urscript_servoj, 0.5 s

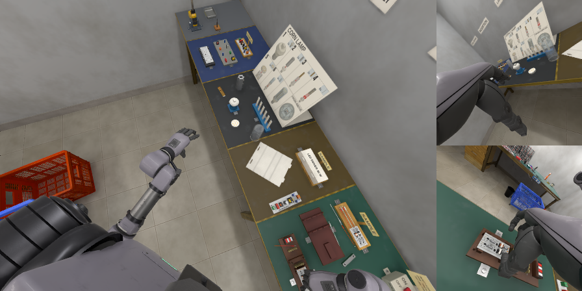R joints -25 45 105 72 -99 -126, 173 -423 68, -1 0 -100, -73 69 1, 32, tips 15 14 110, 24 79 111, 5 43 74, -11 40 66, -27 37 60. L joints -29 6 124 1 -38 5, 380 291 160, 34 0 -94, -94 0 -34, 96, tips 15 12 123, 26 -105 124, 5 -106 125, -16 -106 122, -40 -102 103. Torso joints 598. Base. Camera 208 29 885, 31 19 -93, 52 -85 0
servoj([-0.4384, 0.7914, 1.8410, 1.2495, -1.7254, -2.2072]) # right
rq_move(170) # right
set_thumb([0.015, 0.014, 0.110]) # right
set_index([0.024, 0.079, 0.111]) # right
set_middle([0.005, 0.043, 0.074]) # right
set_ring([-0.011, 0.040, 0.066]) # right
set_little([-0.027, 0.037, 0.060]) # right
servoj([-0.5030, 0.1023, 2.1643, 0.0119, -0.6644, 0.0896]) # left
rq_move(0) # left
set_thumb([0.015, 0.012, 0.123]) # left
set_index([0.026, -0.105, 0.124]) # left
set_middle([0.005, -0.106, 0.125]) # left
set_ring([-0.016, -0.106, 0.122]) # left
set_little([-0.040, -0.102, 0.103]) # left
set_torso([0.598])
set_base([0.000, 0.000, 0.0000])

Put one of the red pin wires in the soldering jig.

servoj([-0.6119, 0.9244, 1.9829, 1.3593, -1.3103, -1.8845]) # right
rq_move(232) # right
set_thumb([0.015, 0.030, 0.109]) # right
set_index([0.022, 0.060, 0.110]) # right
set_middle([0.005, 0.043, 0.075]) # right
set_ring([-0.012, 0.040, 0.066]) # right
